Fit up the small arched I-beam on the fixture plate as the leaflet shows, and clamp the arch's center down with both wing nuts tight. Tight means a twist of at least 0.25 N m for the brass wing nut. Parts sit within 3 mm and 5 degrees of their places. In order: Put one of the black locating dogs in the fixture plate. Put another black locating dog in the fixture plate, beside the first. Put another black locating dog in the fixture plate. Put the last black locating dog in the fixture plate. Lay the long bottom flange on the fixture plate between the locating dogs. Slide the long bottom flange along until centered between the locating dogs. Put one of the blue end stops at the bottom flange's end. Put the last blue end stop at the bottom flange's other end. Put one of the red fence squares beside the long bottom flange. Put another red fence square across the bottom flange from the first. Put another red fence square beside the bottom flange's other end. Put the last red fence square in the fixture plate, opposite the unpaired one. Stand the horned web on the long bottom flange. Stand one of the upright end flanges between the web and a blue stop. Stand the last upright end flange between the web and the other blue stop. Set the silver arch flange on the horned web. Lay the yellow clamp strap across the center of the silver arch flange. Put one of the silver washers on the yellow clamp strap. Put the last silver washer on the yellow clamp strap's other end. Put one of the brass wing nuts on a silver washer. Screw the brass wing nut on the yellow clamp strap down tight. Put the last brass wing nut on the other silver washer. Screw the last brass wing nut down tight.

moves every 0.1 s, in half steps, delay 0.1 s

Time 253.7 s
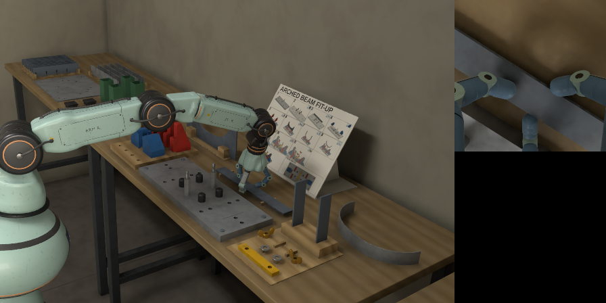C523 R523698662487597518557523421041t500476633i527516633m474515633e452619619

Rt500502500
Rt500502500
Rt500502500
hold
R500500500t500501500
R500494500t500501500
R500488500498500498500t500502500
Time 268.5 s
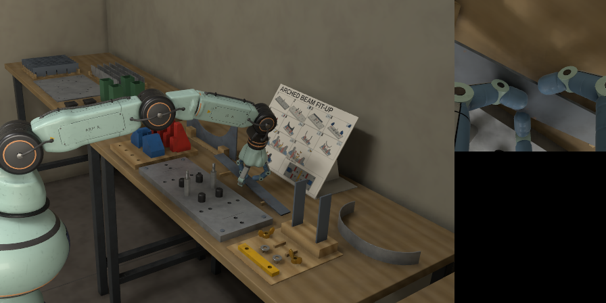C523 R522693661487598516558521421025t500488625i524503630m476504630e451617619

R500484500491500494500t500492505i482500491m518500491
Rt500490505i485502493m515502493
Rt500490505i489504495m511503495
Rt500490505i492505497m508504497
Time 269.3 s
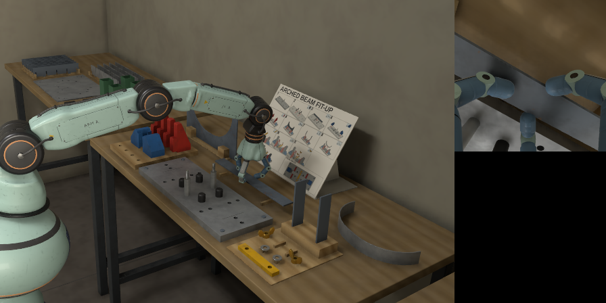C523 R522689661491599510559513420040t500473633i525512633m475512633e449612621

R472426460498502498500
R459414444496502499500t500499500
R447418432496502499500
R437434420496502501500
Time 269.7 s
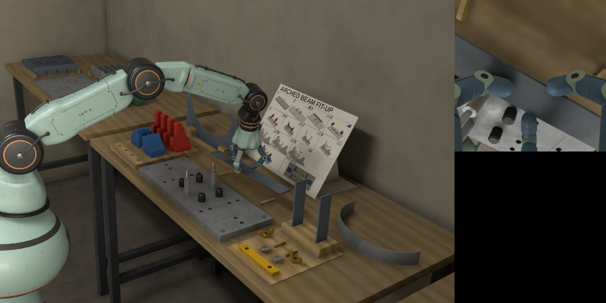C523 R517676653493599508559511420041t500471633i525513633m475513633e443593617

R430456415496502501500
R433486423496502501500
R442510435496502501500
R456530459494502501500
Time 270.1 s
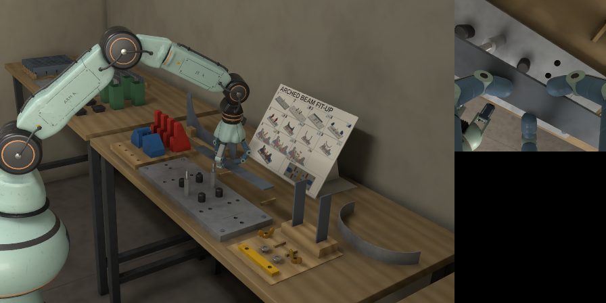C523 R502667636494600507557510419041t500471633i525513633m474513633e430571608

R472542479
R484560493496500499500
R494570499
R498562500498500500500
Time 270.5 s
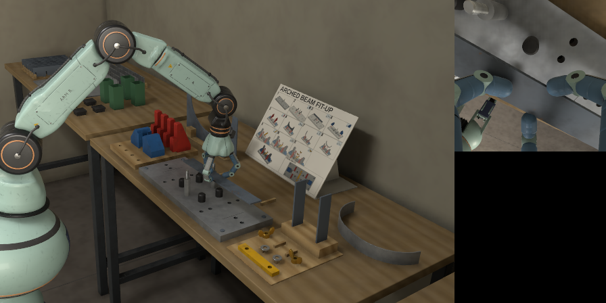C523 R496677630494600505556508418041t500471633i525513633m474513633e429569606

R500540500
R500516500
hold
hold
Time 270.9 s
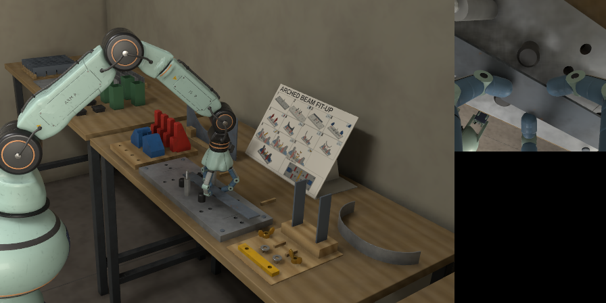C523 R495687630493600504556507418041t500471633i525513633m474513633e433574608

hold
hold
R497500505502502502500
R494504509507502503500
R495512507
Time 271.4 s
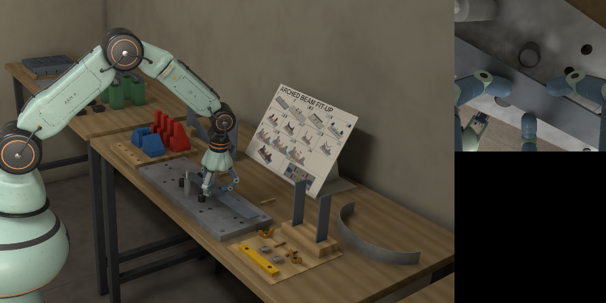C523 R495688631493600505556509418041t500471633i525513633m474513633e433574608

R498518502502500502500
R498520500
R500522498
R500520500
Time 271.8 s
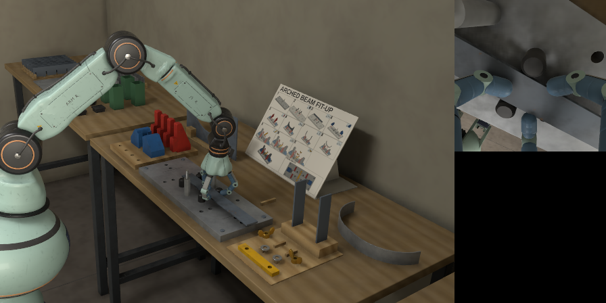C523 R494692632491599508556512418041t500471633i525513633m474513633e435576608

R500516500
hold
hold
Ri495499497
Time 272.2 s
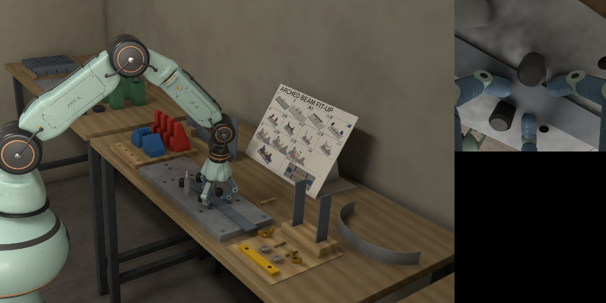C523 R495696632491599508556512418041t500471633i525513633m474513633e436578609

hold
R498502500t500500499
R500498500t500499501i498501499m503500499
R500492500t500495504i502503503m498503502
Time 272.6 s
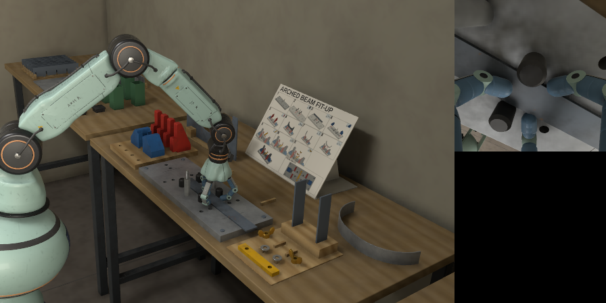C523 R494696632491599508556512418042t500471632i525513633m474513633e436578609

R500484500t500494505i505505505m495504504
R500476498500498500500t500495503i506505504m494504504
R505474493500494500500i504503502m496503502
R514472485500488498500
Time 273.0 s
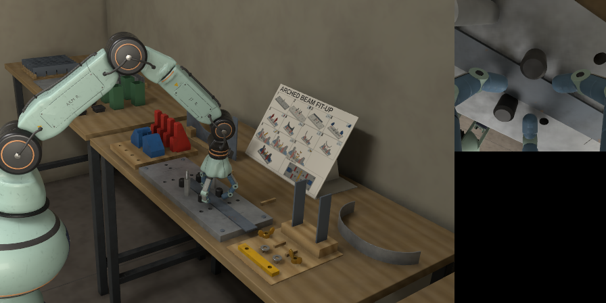C523 R494692631491599508557512418054t500465637i530518637m470517637e435576608

R527476471501476496500
R543480456503464495500
R554482437503452495500t500499500
R561484422505440493500
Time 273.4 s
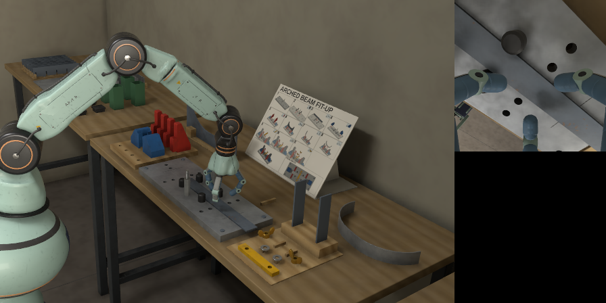C523 R502687624492599508573511433056t500465637i531518637m469518637e436576605

R561488408505434493500
R555494401505436493500
R552506405507438495500
R547518420507444495500
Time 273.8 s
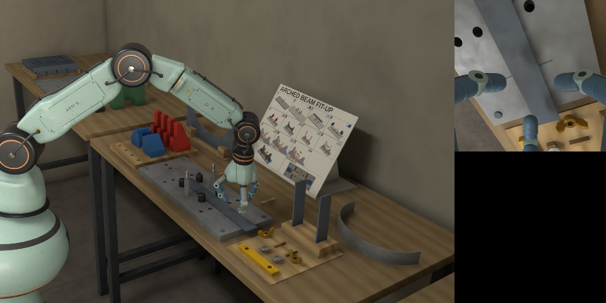C523 R514685603493599510596509475056t500464637i531518637m469518637e441581595

R535526447506452497500
R519530472504462497500
R504530497502478498500
R489528516
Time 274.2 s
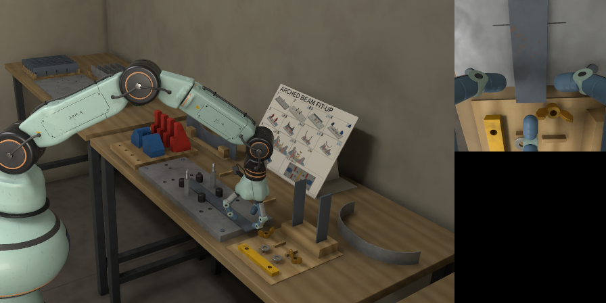C523 R520690593491599512599508508056t500464637i531518637m469518637e448589588

R477518533
R471506542500500500500
R466502549
R465502551m502499501
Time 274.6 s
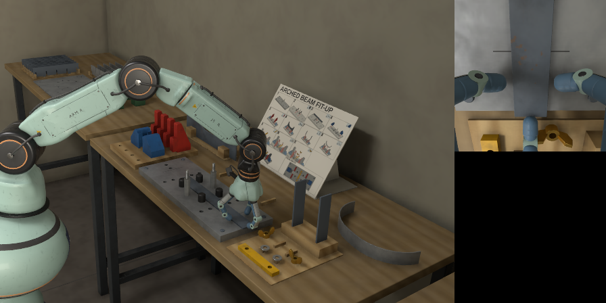C523 R516693601492599511599507509057t500464637i531518637m468519637e447588591

R466502549
R466502547m502498501
R471502542
R477504533
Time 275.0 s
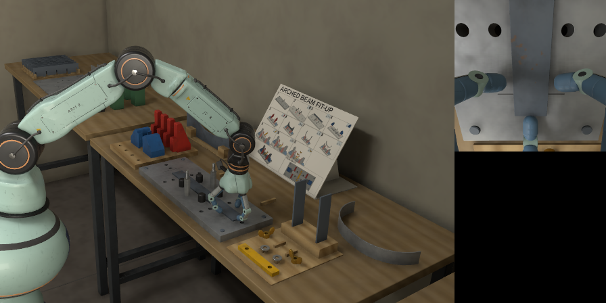C523 R509693611492599511599507509057t500464637i531518637m468518637e443583597

R487504519m502499501
hold
hold
R498504502
R497504507
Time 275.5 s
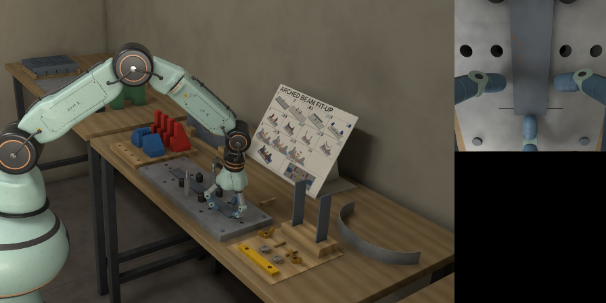C523 R506693614492599511599507509056t500464637i531518637m469518637e441581599

R497504507
R497504507
R497504507
R497504507m502499500
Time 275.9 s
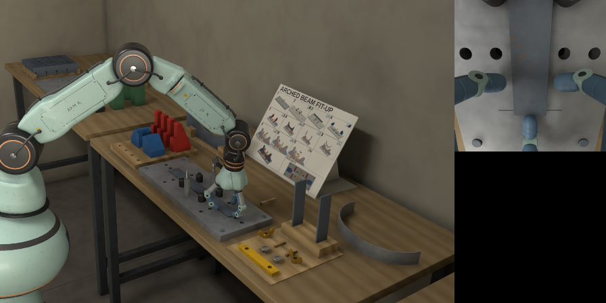C523 R506693615492599511599507509056t500464637i531518637m469518637e441581599

hold
hold
hold
R497504505m502500500
hold
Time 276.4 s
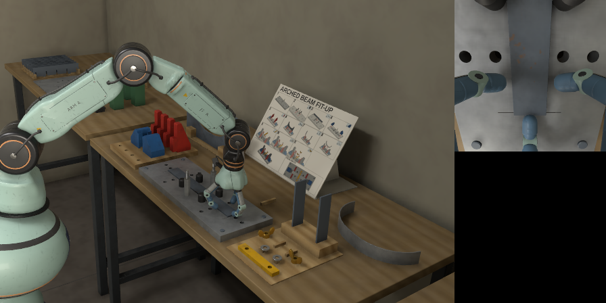C523 R506693615492599511599507509056t500464637i531518637m469518637e441581600

R496502503
hold
hold
R500500500
R502498500
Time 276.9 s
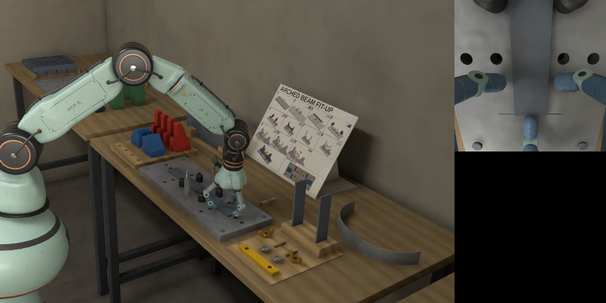C523 R506693616492599511599507509056t500464637i531518637m469519637e441581600

R503490495
R505482493m501499500
R505474493m499500500
R503472495
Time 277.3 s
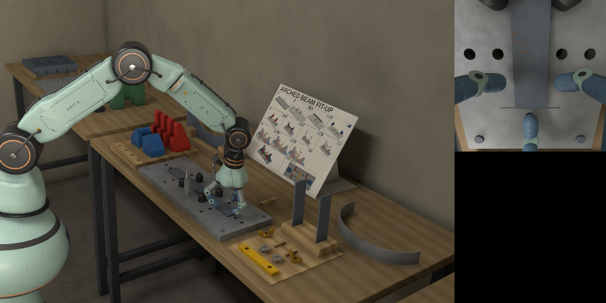C523 R506691615491599512599508509055t500464637i531518637m470518637e441580599

R502482498
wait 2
R500500500m499500500
Rt500494504i505503504m494503504
Rt500480510i518510510m482510510
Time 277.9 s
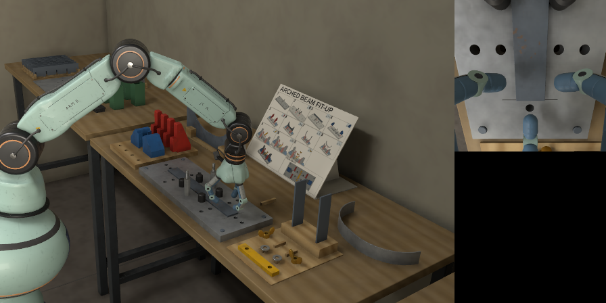C523 R507687614491599512599508509056t500464637i531518637m469518637e439579599

Rt500465510i531518510m469518510
Rt500464505i530517505m470517505
Rt500476500i523513499m477513499
Rt500488498m488507498
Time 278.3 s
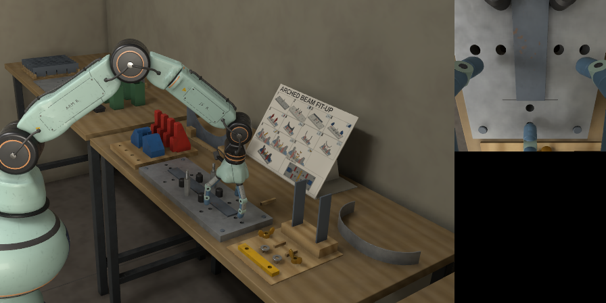C523 R506687614491599512599508509122t500430648i559535649m441534648e439579599

hold
hold
hold
hold
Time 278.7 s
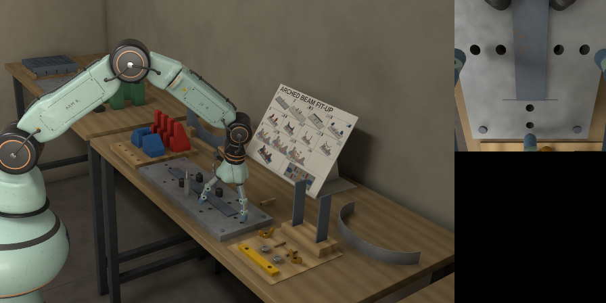C523 R506687614491599512599508509142t500418646i571541646m429541646e439579599

R495492507500494500500t500506500i494497500m506497500
R489484516498486498500t500514500i489494500m511494500
R479472528498478498500t500513500i490494500m510494500
R468464538496470499500t500509500i490494500m510494500
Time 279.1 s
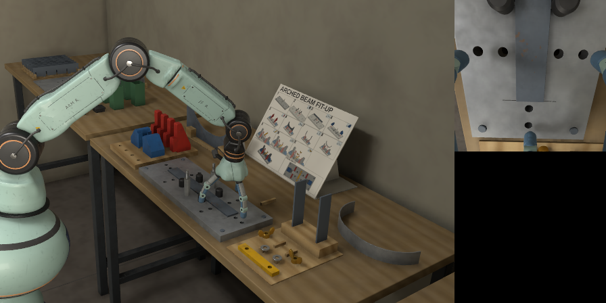C523 R505686616491599510599507514134t500425647i565538647m435538647e438577600

R450458548493456497500t500506500i490494500m510494500
R433460557493446497500t500504500i490494500m510494500
R420468563493436495500t500505500i496498500m504498500
R412478567493428493500t500506500i496498500m504498500
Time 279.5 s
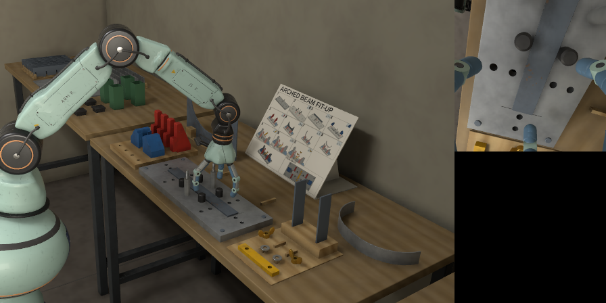C523 R495677626491600504590506544108t500436647i552530647m447530647e429569605

R414484573495426493500t500505500i499500500m501500500
R419486578497426492500t500505501i487492500m513492500
R426488583497428492500t500502500i499499500m502499500
R429490588499430492500t500504500i494496500m506497500
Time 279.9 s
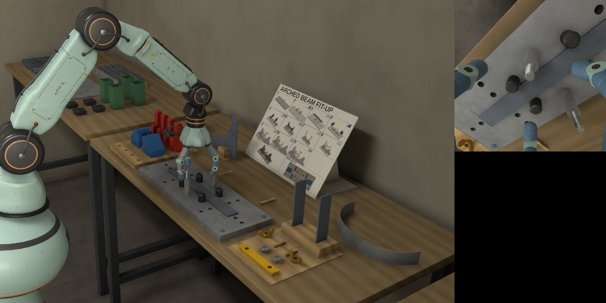C523 R477673641498600496553504585097t500442647i548528647m452528647e415560611

R434492593499436492500t500501500i505503500m496503500
R438492597501442494500
R441494600503446495500m496502500
R447498599503452495500
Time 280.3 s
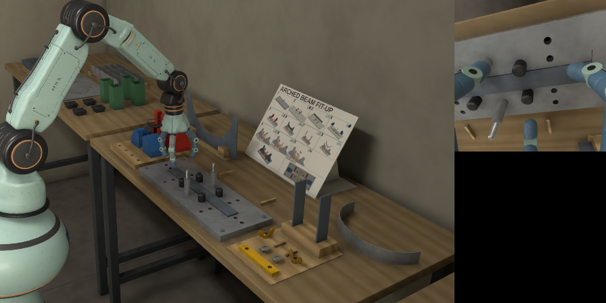C523 R462671662507600496506504600093t500444647i547527647m454527647e406558618

R447500601503458495500
R451500600503462495500
R451502602504464497500
R454504604504468497500
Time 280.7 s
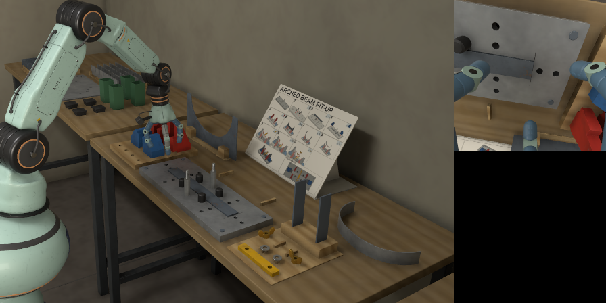C523 R451671684511599500473503596096t500444647i548528647m452528647e402560626

R456506606504470497500
R459508601504474497500
R465510588504478497500
R472510572504482499500
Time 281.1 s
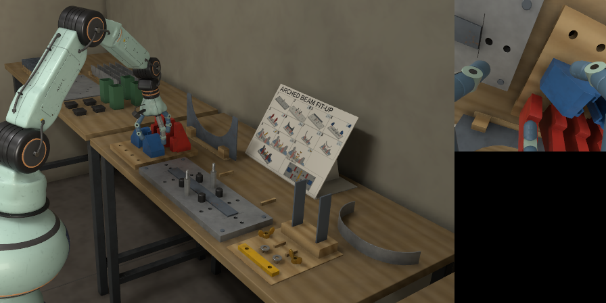C523 R442672706513599504452503588096t500444647i548528647m452528647e400566637

R481512550504488499500
R488512533502492500500
R495506515
hold
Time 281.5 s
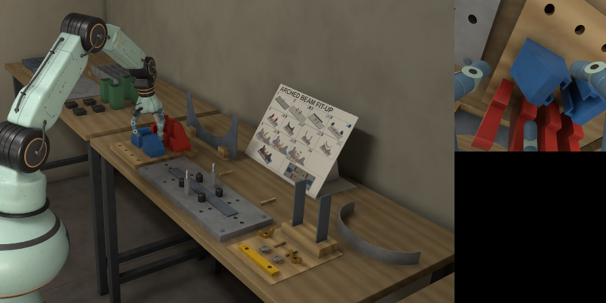C523 R437675719513599507443502582096t500444647i548528647m452528647e399572644

R500500500502500500500
hold
hold
R500512500t500505500i496498500m504498500
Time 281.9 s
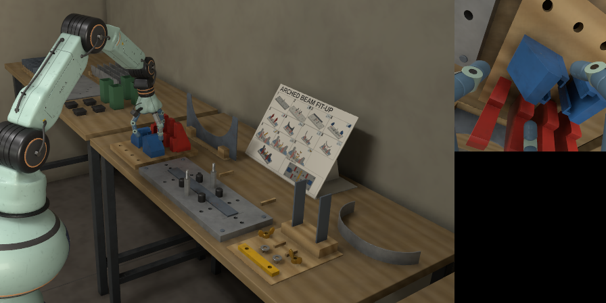C523 R437675719513599507443501582096t500444647i548528647m452528647e399572644

R500526498
R500536498i496498500m504498500
R500542500t500503500i496497500m504497500
R502546500i496497500m504497500
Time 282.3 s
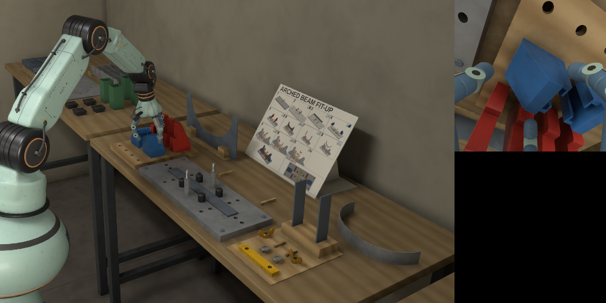C523 R437680719513599507443501582088t500448647i545526647m455526647e400573646

R502546498498500500500t500504500i496497500m504497500
R500538498t500504500i496498500m504498500
R500528500t500505500i496498500m504498500
R500514500t500505500i496498500m504498500
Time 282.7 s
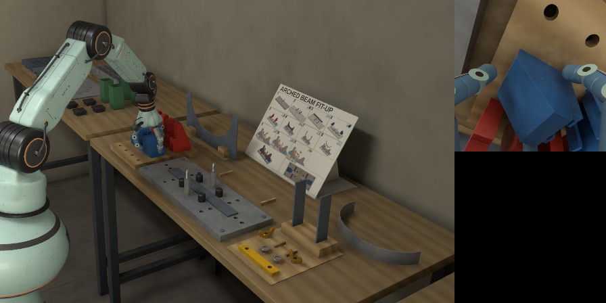C523 R437689719513599506443502582078t500452647i541523647m459523647e401578649

Rt500505500i495497500m504497500
Rt500505500m504497500
Rt500506500i495497500m505497500
Rt500506500i495497500m505498500
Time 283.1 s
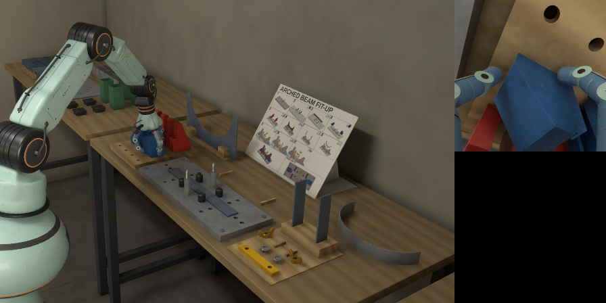C523 R437691719513599507443502582067t500458647i536521647m464521647e401579650

Rt500506500i500500499m501500500
Rt500507498i491495498m509495498
Rt500520493i474485490m526485490
Rt500532486i460478479m540477478
Rt500534484i458477475m542477474
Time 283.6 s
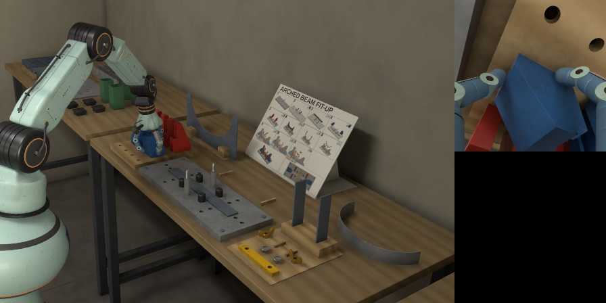C523 R437691719513599507443502582059t500464647i534519646m466518647e401579650

Ri458479476m542479475
Rt500532485
R498492502
R498478502t500531486
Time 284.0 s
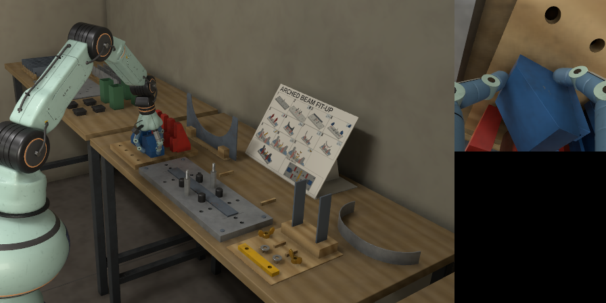C523 R437691719512599506443502582056t500466645i533517646m467517646e402579650

R500464500
R502454498i457483476m542480475
R514454485t500527488
R530458462502500500500
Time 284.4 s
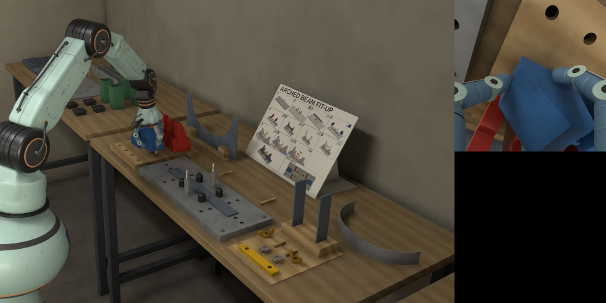C523 R438684718513599506443502582053t500470644i533516646m468517646e401576648

R544456441t500526488i456483475m543480474
R555456423
R563460411502500502500
R565466409
